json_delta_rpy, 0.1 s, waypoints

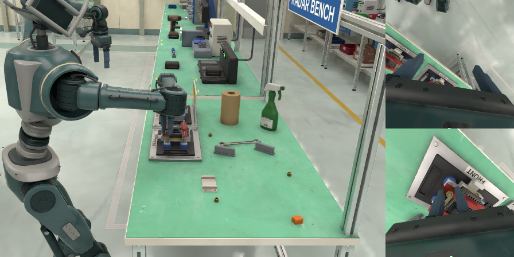R 461 -92 945, 1 0 -100, -31 95 0, 23. L 328 256 1162, 0 0 -100, 0 100 0, 110. Base. Camera -307 -1458 1619, 50 77 -39, 84 -54 3

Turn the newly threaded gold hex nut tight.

{"right": {"position": {"x": 0.7, "y": -0.9, "z": 0.5}, "rotation": {"roll": -0.1, "pitch": 0.2, "yaw": 0.5}}, "base": {"forward": 0.1, "left": 0.0, "turn_left": 0.0}}
